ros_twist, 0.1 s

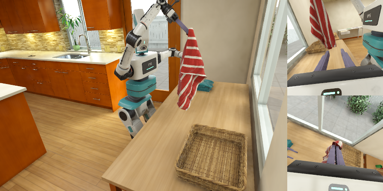R 484 -23 1428, 70 12 -71, 35 -92 18, 3. L 379 261 1051, 13 -98 -17, -99 -13 0, 49. Base. Camera 983 -1164 1558, -57 71 -42, 80 59 -8

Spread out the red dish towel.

right_twist: {linear: {x: 0.000, y: 0.000, z: 0.000}, angular: {x: 0.00, y: 0.00, z: 0.00}}
right_gripper: {position: 0.006}
left_twist: {linear: {x: 0.102, y: -0.076, z: -0.057}, angular: {x: -0.01, y: 0.00, z: -0.19}}
left_gripper: {position: 0.049}
cmd_vel: {linear: {x: 0.000, y: 0.000}, angular: {z: 0.00}}
